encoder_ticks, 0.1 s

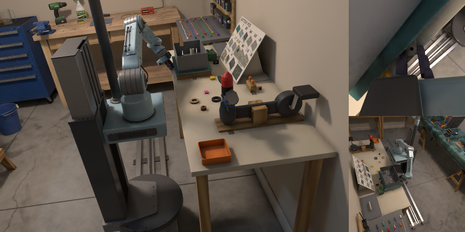R joints -88 62 -15 71 -46 80 106, 266 559 837, 50 -37 -78, -60 -80 -1, 18. Torso joints 500. Base. Camera 214 -1201 1539, 1 85 -52, 99 -8 -11
1048,2750,1878,2859,1525,2956,3254,18,500,0,0,2048

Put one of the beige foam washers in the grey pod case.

1057,2758,1872,2840,1550,3016,3270,0,500,0,0,2048
